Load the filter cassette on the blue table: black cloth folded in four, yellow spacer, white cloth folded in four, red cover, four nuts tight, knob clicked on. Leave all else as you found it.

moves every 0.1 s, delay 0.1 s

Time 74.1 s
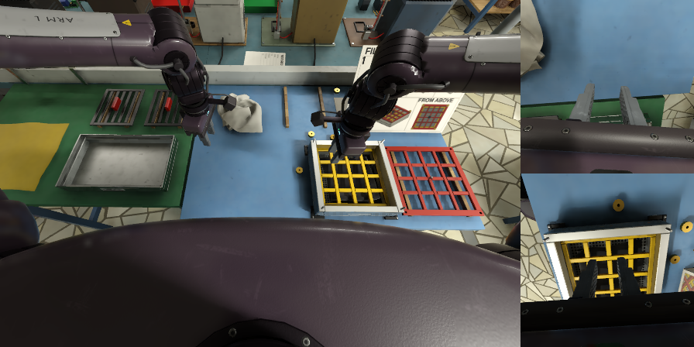C566 R553625323500600500501500600026e613527286 L461626340500600500481500402033e405530302

B500515500
B500506500
hold
hold
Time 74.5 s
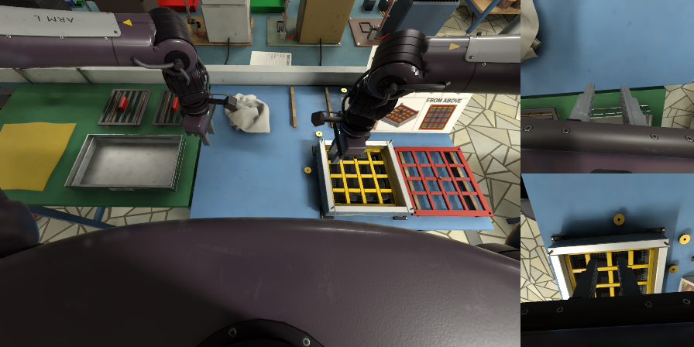C566 R553625323500600500501500600026e612527286 L462626340500600500481500402033e404530302

hold
hold
hold
hold
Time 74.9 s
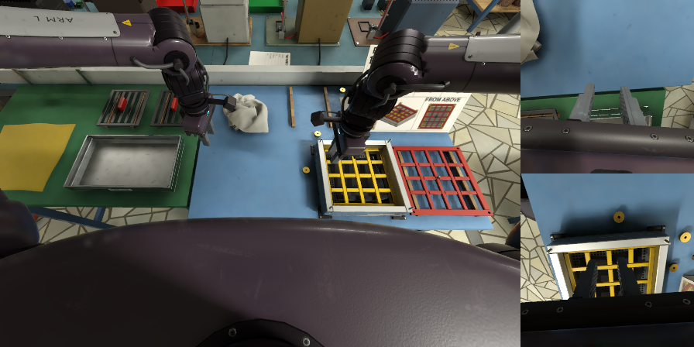C566 R552625323500600500501500600026e610527286 L461625340500600500481500402033e402530302

hold
hold
R500495502500500504540 L506502505501509499505
R498490506500500508540 L513505511503519498500
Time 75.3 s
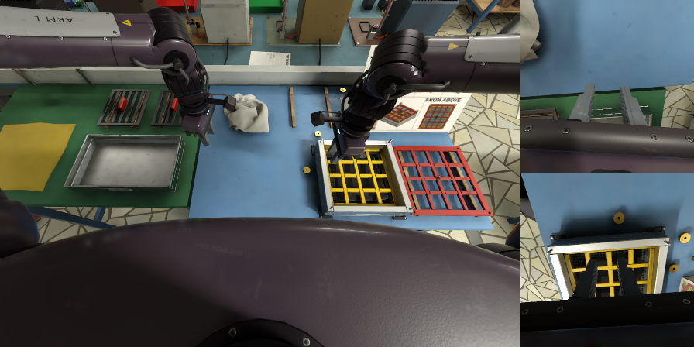C566 R552625323499600500501500600026e610527286 L461626340500600500479500402033e402530302

R498486510500500511540 L520509518505528497500
R497482513500500514540 L525512524507536497500
R497479515500500516540 L528513527508540497500e523503513
R497479515500500517540 L530513527509541497500e525500512
